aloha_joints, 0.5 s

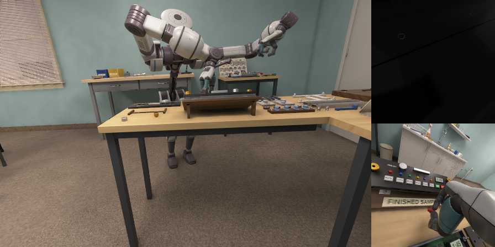R joints 147 17 -120 106 -109 91 -38, 757 -15 817, 12 -2 -99, 61 -79 9, 0, tips 24 44 133, 27 69 135, 9 55 78. L joints 134 85 -78 94 132 -113 -88, 529 549 1019, 0 -1 -100, 39 92 -1, 11, tips 24 -36 133, 26 -81 135, 9 -54 93. Torso joints 270. Base. Camera 1579 -406 969, -91 28 -31, 31 95 -5
[2.333, 1.477, -1.360, 1.643, 2.305, -1.974, -1.541, 0.10, 0.024, -0.036, 0.133, 0.026, -0.081, 0.135, 0.009, -0.054, 0.093, 2.557, 0.292, -2.090, 1.849, -1.901, 1.595, -0.663, 0.00, 0.024, 0.044, 0.133, 0.027, 0.069, 0.135, 0.009, 0.055, 0.078, 0.270, 0.000, 0.000, 0.000]

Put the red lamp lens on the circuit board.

[2.343, 1.323, -1.387, 1.708, 2.345, -1.897, -1.470, 0.10, 0.025, -0.036, 0.133, 0.026, -0.081, 0.135, 0.009, -0.054, 0.092, 2.571, 0.294, -2.122, 1.979, -2.092, 1.657, -0.258, 0.00, 0.025, 0.047, 0.132, 0.028, 0.066, 0.134, 0.009, 0.056, 0.078, 0.270, 0.000, 0.000, 0.000]
